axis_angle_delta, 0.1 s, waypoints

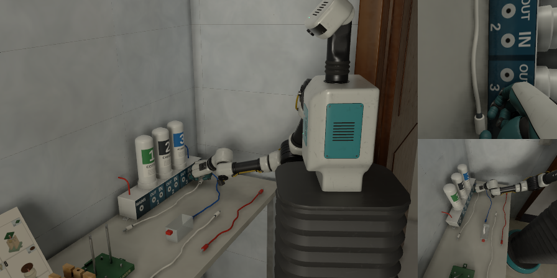R 461 -599 835, 9 -69 -72, 99 13 0, 8, tips 17 30 105, 18 63 107, 6 43 73, -10 40 66, -21 39 59. Base. Camera 225 1166 1646, 10 -94 -33, -99 -9 -4

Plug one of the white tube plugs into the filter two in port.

position: 0.0 0.4 -1.2; rotation: -0.09 0.06 -0.99 3.0; gripper: 1.1; thumb: 0.0 -0.2 0.1; index: 0.0 0.2 0.1; middle: 0.0 0.1 0.1; ring: -0.1 0.0 0.0; little: 0.1 0.0 0.0
base: 0.0 0.0 0.0
